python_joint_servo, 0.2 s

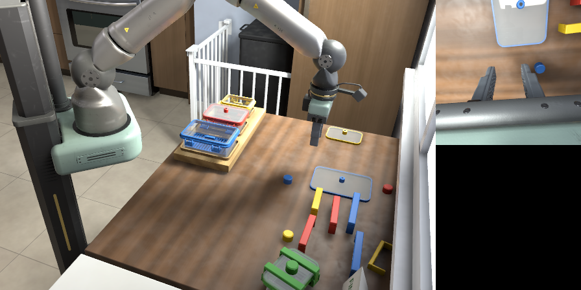R joints 15 46 -30 80 24 60 -5, 551 -333 112, 0 0 -100, -69 -72 0, 38. Torso joints 496. Base. Camera -36 -1087 686, 31 78 -55, 93 -37 1
arm.servo_j([0.256, 0.811, -0.523, 1.392, 0.427, 1.055, -0.096])
arm.gripper.move(0.038)
torso.move(0.496)
base.move(0.000, 0.000, 0.000)

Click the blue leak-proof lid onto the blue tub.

arm.servo_j([0.366, 0.968, -0.494, 1.139, 0.442, 1.138, -0.108])
